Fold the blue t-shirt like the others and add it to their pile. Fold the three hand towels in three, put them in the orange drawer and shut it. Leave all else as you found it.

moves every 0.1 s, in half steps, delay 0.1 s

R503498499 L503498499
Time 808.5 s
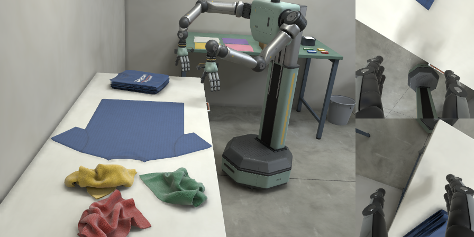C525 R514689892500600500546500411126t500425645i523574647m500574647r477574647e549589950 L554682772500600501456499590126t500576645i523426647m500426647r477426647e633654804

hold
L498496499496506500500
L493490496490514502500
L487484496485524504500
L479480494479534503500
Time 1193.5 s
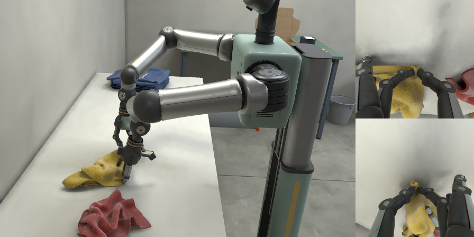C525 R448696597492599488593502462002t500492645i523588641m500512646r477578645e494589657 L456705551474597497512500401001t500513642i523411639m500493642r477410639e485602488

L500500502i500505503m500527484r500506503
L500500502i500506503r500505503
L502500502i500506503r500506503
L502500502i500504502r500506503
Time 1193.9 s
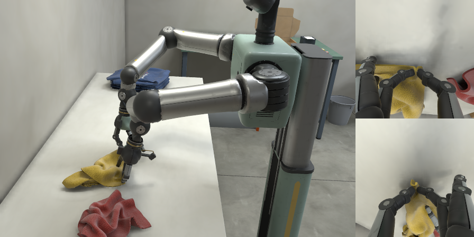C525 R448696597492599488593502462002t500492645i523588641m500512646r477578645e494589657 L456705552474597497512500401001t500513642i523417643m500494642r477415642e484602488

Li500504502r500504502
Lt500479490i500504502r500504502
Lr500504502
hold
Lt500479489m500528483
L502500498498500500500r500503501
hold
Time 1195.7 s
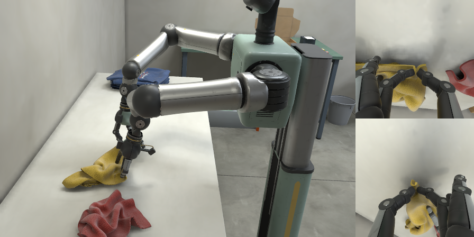C525 R448690598489598487592505460002t500492645i523588641m500512646r477578645e496586660 L455699552473596498511501401001t500512643i523422645m500493643r477422645e484598488

R500456506498506508500e512476518 L494450500502502502500t500480490m500527484
R500450504498506508500e514478520 L492444500502504504500t500479489m500528483
R500446506496506508500e516478522 L492442500e502454498
R500444506496506510500 L492440502500502502500t500478488m500529482e502444500
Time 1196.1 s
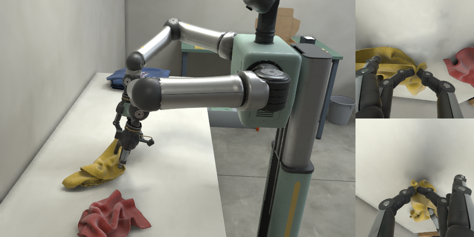C525 R448680599482597485589510456002t500492645i523588641m500512646r477578645e499581664 L453688552471596500508502400001t500512643i523422645m500493643r477422645e484592486

R498442508496506510500 L490438502502504504500e504446496
R498444506494504512500 L490440500502504506500
R496442504494504512500 L490438500500504510500
R494444504496506512500 L490438502500506510500e508448500
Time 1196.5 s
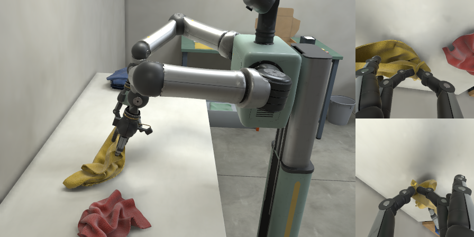C525 R447668601474595482587515452002t500492645i523588641m500511646r477578645e504576670 L450675553467594502506504400001t500512643i523422645m500493643r477422645e485581484

R492442504496506512500 L488438502500506510500e510442502
R494442502496506512500 L488438500500506512500e512450494
R494442502494506512500 L490440502502506512500
R494444500494504512500 L488438502502504510500m500530482
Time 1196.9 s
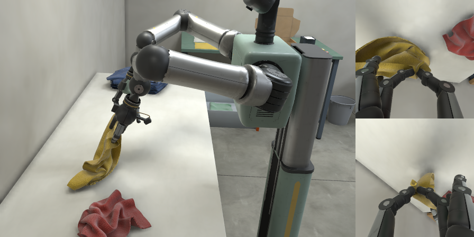C525 R445656602464591481583521448002t500492645i523588641m500511646r477578645e509572675 L447662554459591504500504400001t500512643i523423645m500493643r477422645e487570484

R492444502496506512500 L488440502500504510500
R492444502496506512500 L486440500500506510500
R490442500496506512500e514480508 L486438500502506512500
R492442500494506512500e516480508 L488438500502506512500
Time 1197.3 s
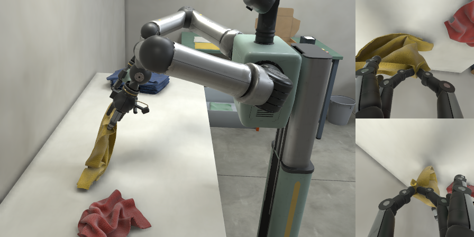C525 R442644602456587479578526444002t500492645i523588641m500511646r477578645e513569678 L443649555453588506496505400001t500512643i523423645m500493643r477422645e489563481

R494442500494506512500 L490438502500506512500
R494444502496506512500 L490440502500504510500
R494442502498504510500 L488438500500504510500e514470494
R492442500496504508500 L488438500500506510500e516468494
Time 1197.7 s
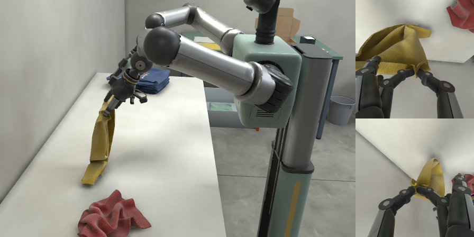C525 R440631603447582478573531440002t500492645i523588641m500511645r477578645e517565680 L440636555446584509492506400001t500512643i523423645m500493643r477422645e492557479

R492442500496504508500 L490438500500506510500
R494442500498504508500 L490438500500506510500
R494442500498506508500 L490436500498506510500e520464498
R494442500496506508500 L492438500498504510500e528454502
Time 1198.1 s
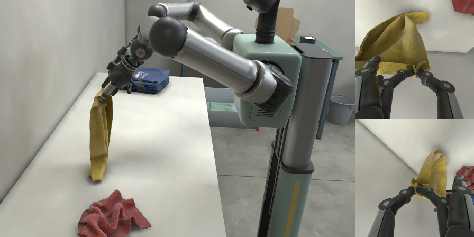C525 R438619603442578478570534437002t500492645i523588641m500511645r477578645e520561681 L437622556440580512487505401001t500512643i523423645m500493643r477422645e496551477

R494442500496504508500 L492438500500506510500e524462500
R494442500496504508500 L492438500500506510500e518476494
R492442500498506508500 L490438500500506510500e516480496
R492444500498506508500 L490440498500506508500
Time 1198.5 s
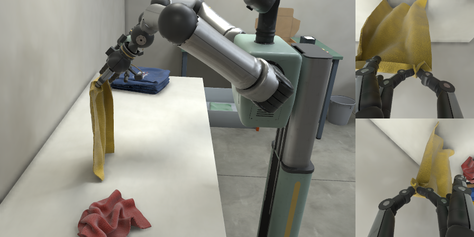C525 R436605604436574478565536433002t500492645i523588641m500511645r477578645e522557680 L435607557435574514482503402001t500512643i523423645m500493643r477422645e502541477

R492446498498504508500 L490440498500504508500m500530481
R494448498496504508500 L492444500498504508500
R496454500496504506500e506482494 L494450500498504508500
R496460502498504506500 L496454500500504508500
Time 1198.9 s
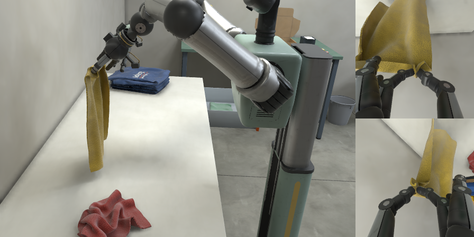C525 R434596604432570479561538430002t500492645i523588641m500511645r477578645e523555680 L432597557432571515479501402001t500512643i523423645m500493643r477422645e505538476

R496464500500504506500 L496460500500504508500
R496468498498502504500 L496466498500504506500
R498474498498502504500 L498472498500502504500
R500480498 L500478498500502504500
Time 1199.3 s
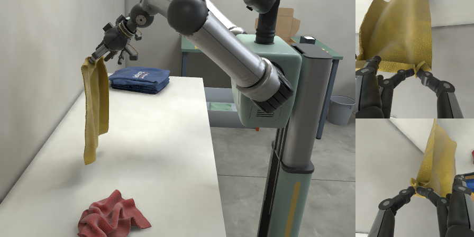C525 R432589604430568479558539429002t500492645i523588641m500511645r477578645e524551679 L431589557429568518476500403001t500512643i523423645m500493643r477422645e507536475

R500484498 L500482500
R502490498500500502500
hold
hold
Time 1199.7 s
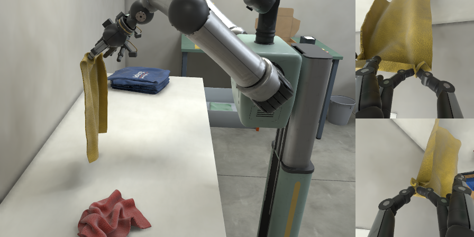C525 R432586604429567479558539428002t500492645i523588641m500511645r477578645e524551679 L430586557428567518476500403001t500512643i523423645m500493643r477422645e507535475

R502496498
hold
hold
hold
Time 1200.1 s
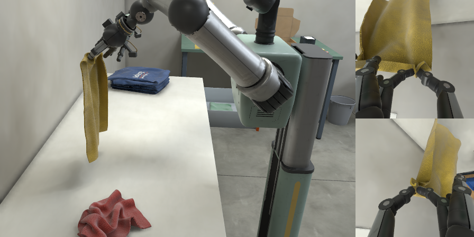C525 R432586604428567479557539428002t500492645i523588641m500511645r477578645e525551679 L430586557428567518476500403001t500512643i523423645m500493643r477422645e507535475

hold
hold
hold
hold
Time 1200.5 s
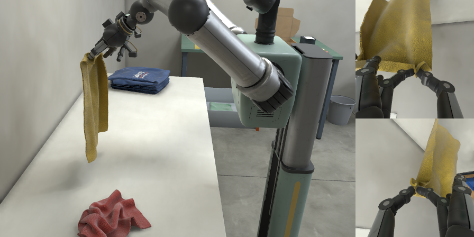C525 R432586604428567479557539428002t500492645i523588641m500511645r477578645e525551679 L430586557428567518476500403001t500512643i523423645m500493643r477422645e507535475

hold
hold
hold
hold
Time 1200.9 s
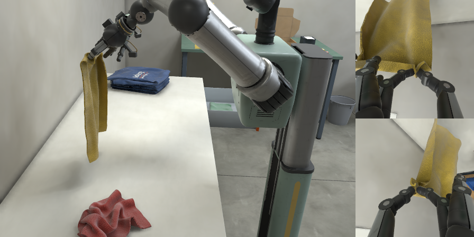C525 R432586604428567479557539428002t500492645i523588641m500511645r477578645e525551679 L430586557428567518476500403001t500512643i523423645m500493643r477422645e507535475

hold
hold
hold
hold
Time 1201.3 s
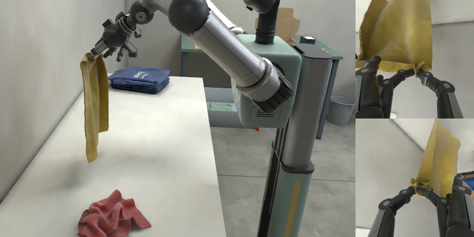C525 R432586604428567479557539428002t500492645i523588641m500511645r477578645e525551679 L430586557428567518476500403001t500512643i523423645m500493643r477422645e507535475

hold
hold
hold
hold
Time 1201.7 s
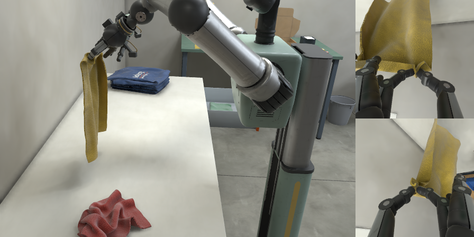C525 R432586604428567479557539428002t500492645i523588641m500511645r477578645e525551679 L430586557428567518476500403001t500512643i523423645m500493643r477422645e507535475

hold
hold
hold
hold
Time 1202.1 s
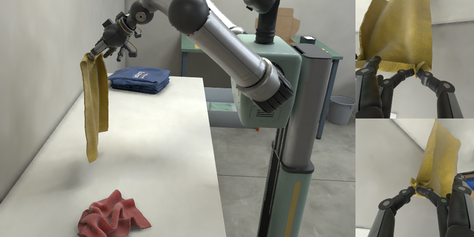C525 R432586604428567479557539428002t500492645i523588641m500511645r477578645e525551679 L430586557428567518476500403001t500512643i523423645m500493643r477422645e507535475

hold
hold
hold
hold
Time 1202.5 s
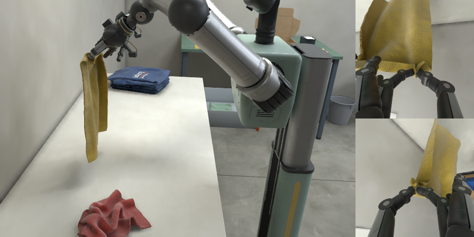C525 R432586604428567479557539428002t500492645i523588641m500511645r477578645e525551679 L430586557428567518476500403001t500512643i523423645m500493643r477422645e507535475

hold
hold
hold
hold
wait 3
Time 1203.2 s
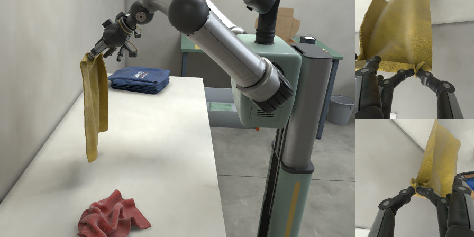C525 R432586604428567479557539428002t500492645i523588641m500511645r477578645e525551679 L430586557428567518476500403001t500512643i523423645m500493643r477422645e507535475

hold
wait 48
R502502498502498500500 L502500498
R502506498506496502500 L502504498
R502508498508492502500 L500510498
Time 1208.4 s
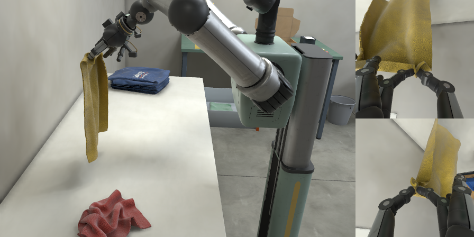C525 R432586604429567479558540429002t500492645i523588641m500511645r477578645e524551679 L430586557428567518476500403001t500512643i523423645m500493643r477422645e507536475

R500510498512490504500 L500512496500498500500
R500514500514488504500 L500514498502498498500
R500518500516484504500 L500516498
R500520498518482504500 L500520498502498498500e494506502
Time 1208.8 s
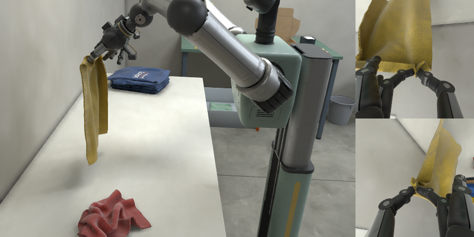C525 R431589605429567479563548438002t500492645i523588641m500511645r477578645e524552679 L430590557429568518477501403001t500512643i523423645m500493643r477422645e506537475

R500522498520480504500 L500522498
R502524498522478506500 L502524498502498498500
R502526500526476508500 L502528498
R502530498528476508500 L502530498502498498500
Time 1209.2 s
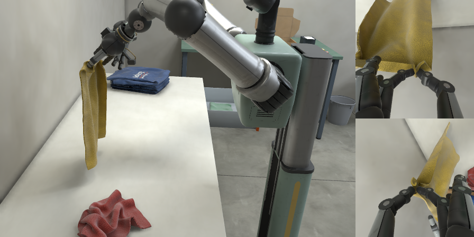C525 R431594604430568479569557454002t500492645i523588641m500511645r477578645e523553679 L429594557429568518478502402001t500512643i523423645m500493643r477422645e505538475

R502532498526476506500e494502496 L502530498502496498500
R502532498524476504500 L504532498502496496500
R506530498522480502500 L506532498502498496500
R516530498516484500500 L514532498502498496500
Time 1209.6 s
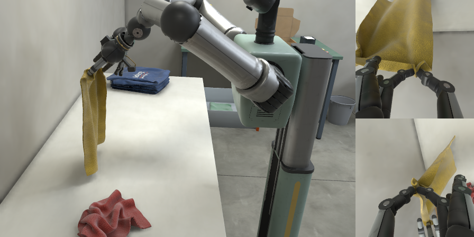C525 R431601604431569480572566479002t500492645i523588641m500511645r477578645e523554679 L429601557430570517481504402001t500512643i523423645m500493643r477422645e503541475

R526530498512488498500 L526532496500498494500
R538530497510490496500 L538532495500498492500
R544530497510492496500 L544530497500498492500e500502500
R548532495510492496500 L548532497500498492500
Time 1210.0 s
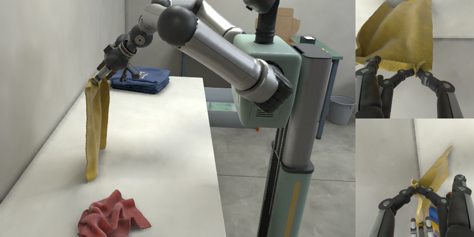C525 R435609604434572480575566494002t500492645i523588641m500511645r477578645e523555680 L434609557433573516482506402001t500512643i523423645m500493643r477422645e501543475

R550534495510492494500 L550532497500498492500
R548534497510492492500e502498502 L546534497500498490500
R544534497508494492500e500496498 L542536497500498490500
R544536497506496490500 L544538497498498488500
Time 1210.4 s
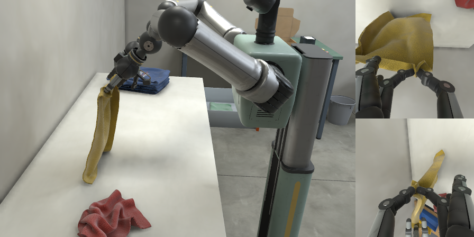C525 R447617604439577482578563504001t500492645i523588641m500511645r477578645e524556682 L445617556439577515484507401001t500512643i523423645m500493643r477422645e501544475

R546538495506498488500 L546538497498498488500
R548538497506498488500 L548538499500498486500e498500508
R546538495506498488500 L548538499500498486500e506486514
R548538497506498488500 L548538497498498488500e502490514
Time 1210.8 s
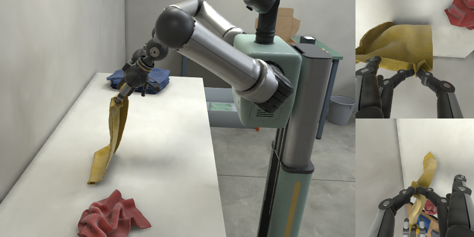C525 R455625603445582484582557507001t500492645i523588641m500511646r477578645e524556681 L453625556445582513486507401001t500512643i523423645m500493643r477422645e500545476

R548538497506498488500 L546538497498498488500e494502510
R546538495504498486500 L544540497498500486500
R542540495504498486500 L542540497498500484500
R542538495504500486500 L542538497498498484500
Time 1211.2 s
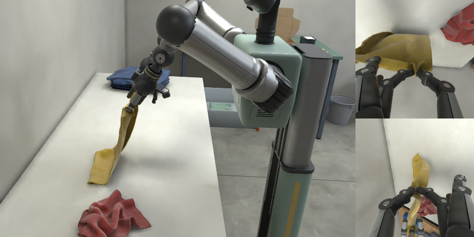C525 R466635603454588486588547510001t500492645i523588641m500511646r477578645e521558680 L464635556454588511488506401001t500512643i523423645m500493643r477422645e499545479

R544538495504500486500 L544538497498498486500
R544538497502500488500 L544538497498498486500
R544538497502500488500e490506494 L542540499496500486500
R542538497504500486500 L542540499496500486500
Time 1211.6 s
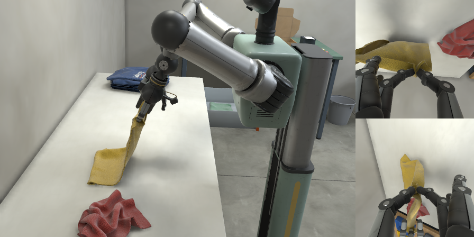C525 R474643603462592488591539511001t500492645i523588641m500511646r477578645e519559679 L472643555462592509490506401001t500512643i523423645m500493643r477422645e497548481

R540538497504500486500 L542538497498498484500
R540540495504500488500 L540538497498498486500e488518510
R538536495502500488500 L538536497498498486500e488516512
R536532497502498488500 L536534497498500488500
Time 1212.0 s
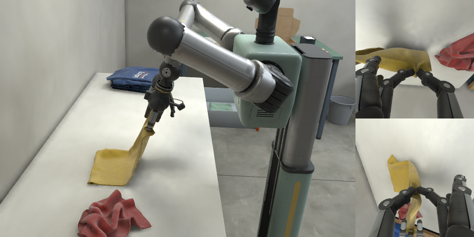C525 R482652602471595490595530512001t500493644i523588641m500511646r477578645e516561677 L481652555472596506491504400001t500512643i523423645m500493643r477422645e494552484

R534530497502498490500 L532530497498500488500
R530528498502500492500 L528528498498498490500
R526524498502500492500 L524524498498498492500
R522518498502500492500 L522520500498500492500
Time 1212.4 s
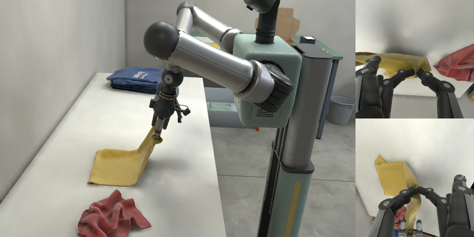C525 R490659602479597491597522513001t500493644i523588641m500511646r477578645e513564676 L488659555481598504492503400001t500512643i523423645m500493643r477422645e491556486

R518516498502500494500 L520516500500500494500
R514512498502500496500 L514512498500500496500
R512508498 L512510498500500496500
R508504498 L508504498
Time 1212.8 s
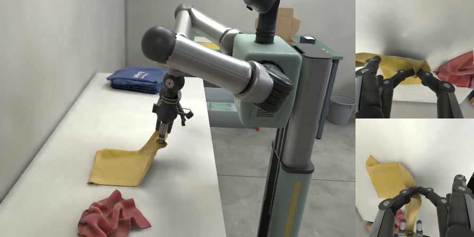C525 R493663602483598493598517513001t500493644i523588641m500511646r477578645e511566674 L492663555486599503492502400001t500512643i523423645m500493643r477422645e490559488

R504500498
hold
hold
hold
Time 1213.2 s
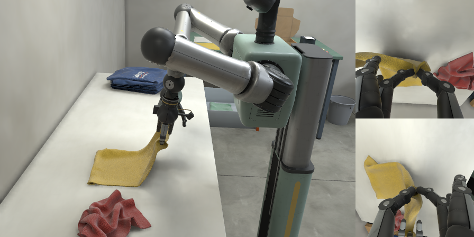C525 R494664602483598493598517513001t500493644i523588641m500511646r477578645e511566674 L492663555486599503493502400001t500512643i523423645m500493643r477422645e490559488

hold
hold
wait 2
R502506498500506498500 L502510498500498498500
R502518498502514494500 L500522498498498494500
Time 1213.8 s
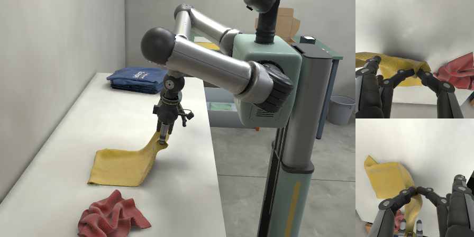C525 R494664602483598493598517513001t500493644i523588641m500511646r477578645e510566674 L492663555487599503493502400001t500512643i523423645m500493643r477422645e490560488

R500530498502522492500 L498536498498498492500
R498538498504528490500e474516476 L498546498498498488500
R498542498504530490500e474516472 L496548498498496486500e488534510
R498542496502532488500 L494546498498496486500
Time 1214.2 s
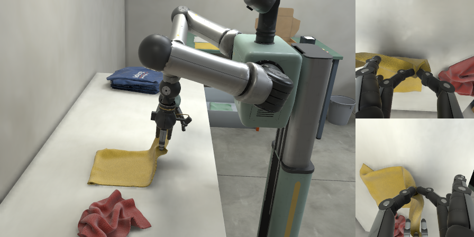C525 R494670602488599496599511498001t500493644i523588641m500511646r477578645e507569671 L492671555493600501494501400001t500512643i523423645m500493643r477422645e488565489

R496542498502532488500 L492544498498496486500
R492542500502532488500 L488544498498496486500
R482542500502532486500 L480540498500498484500
R474542502502532484500 L472538496500498482500
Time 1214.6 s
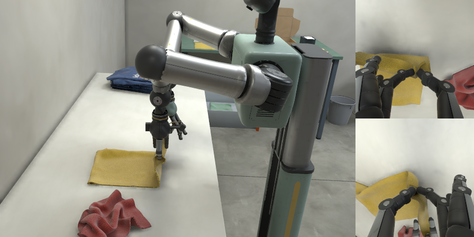C525 R492679602497600499597503475001t500493644i523588641m500511646r477578645e502574667 L490681555504600499497499400001t500512643i523423645m500493643r477422645e485572490

R464540503502530484500 L464534497500496482500
R460536503502528484500 L464530497500496484500
R464528503500522488500 L470522496500498488500
R476518502500516494500 L478514498500498492500
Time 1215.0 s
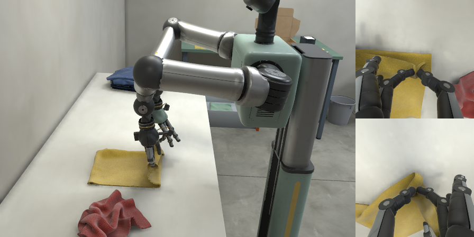C525 R485688603510599500588491453000t500493644i523588641m500511646r477578645e498581663 L482689554517599499499499400001t500512643i523423645m500493643r477422645e484579492

R488508500500508498500 L490506498
hold
hold
hold
